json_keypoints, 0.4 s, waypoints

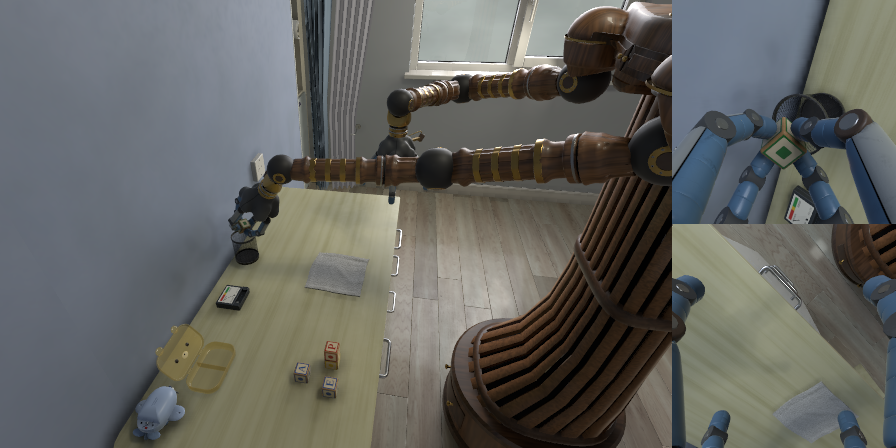R 585 -220 939, 0 0 -100, 0 100 0, 195, tips 0 -110 179, 109 0 179, 0 109 179, -109 0 179. L 1046 40 887, 58 -12 -81, -48 -85 -21, 28, tips 0 23 178, 24 0 178, 0 -25 178, -24 0 178. Camera 543 968 1588, 17 -80 -57, -98 -20 -2
{"right": {"points": [585.4, -219.9, 1059.3, 585.2, -327.6, 939.4, 585.2, -112.2, 939.3], "thumb": [0.0, -109.6, 178.9], "index": [109.4, 0.0, 179.0], "middle": [0.0, 109.4, 179.0], "ring": [-109.4, 0.0, 179.0]}, "left": {"points": [977.3, 53.9, 984.3, 1035.0, 19.0, 882.1, 1058.0, 60.3, 892.5], "thumb": [0.0, 23.3, 178.1], "index": [23.8, 0.0, 178.4], "middle": [0.2, -24.7, 178.2], "ring": [-24.3, 0.0, 178.2]}}

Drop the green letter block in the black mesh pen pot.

{"right": {"points": [585.4, -219.5, 1059.3, 585.2, -327.4, 939.6, 585.2, -112.0, 939.1]}, "left": {"points": [979.0, 50.8, 976.2, 1042.6, 21.2, 877.4, 1058.6, 50.3, 884.8], "thumb": [0.0, 12.3, 172.0], "index": [6.6, 0.1, 169.1], "middle": [0.3, -8.3, 169.7], "ring": [-7.8, 0.0, 169.8]}}
